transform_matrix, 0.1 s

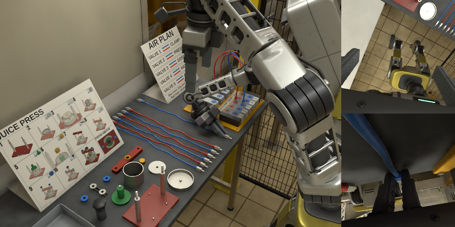R 368 -285 15, -77 19 -61, -24 -97 0, 11. L 361 182 563, 0 0 -100, 0 -100 0, 110. Base. Camera 183 828 952, 28 -75 -60, -93 -36 0
right matrix: 0.595 -0.240 -0.767 0.368 -0.146 -0.971 0.191 -0.285 -0.790 -0.001 -0.613 0.015; gripper: 0.011
left matrix: 1.000 0.001 0.001 0.361 0.001 -1.000 0.000 0.182 0.001 0.000 -1.000 0.563; gripper: 0.110
base: 0.000 0.000 0.000

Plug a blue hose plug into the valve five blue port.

right matrix: 0.604 -0.241 -0.760 0.367 -0.147 -0.971 0.190 -0.285 -0.783 -0.003 -0.621 0.037; gripper: 0.000
left matrix: 1.000 0.001 0.000 0.361 0.001 -1.000 0.000 0.182 0.000 0.000 -1.000 0.563
